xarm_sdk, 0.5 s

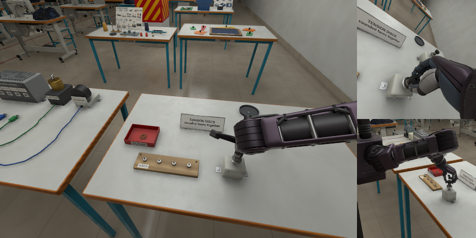R 458 -160 115, -1 1 -100, 88 -48 -1, 20, tips 12 23 104, 20 56 105, 5 57 105, -8 34 55, -18 33 50. Base. Camera 135 4 540, 74 7 -67, 9 -100 0
arm.set_servo_cartesian([457.9, -160.1, 115.3, -179.4, -0.1, 61.3])
arm.set_gripper_position(216)
arm.move_thumb(11.9, 23.3, 104.1)
arm.move_index(20.3, 55.9, 104.9)
arm.move_middle(5.4, 56.9, 105.5)
arm.move_ring(-8.1, 33.6, 54.6)
arm.move_little(-17.6, 33.1, 49.6)
base.move(0.0, 0.0, 0.0)

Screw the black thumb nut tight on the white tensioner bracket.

arm.set_servo_cartesian([458.7, -160.4, 116.4, -179.9, 0.3, 5.7])
arm.set_gripper_position(40)
arm.move_thumb(14.8, 42.8, 97.9)
arm.move_index(18.9, 45.3, 102.2)
arm.move_middle(4.9, 44.1, 100.3)
arm.move_ring(-8.0, 33.5, 50.5)
arm.move_little(-16.8, 33.2, 46.5)
base.move(-0.1, -0.1, 0.0)
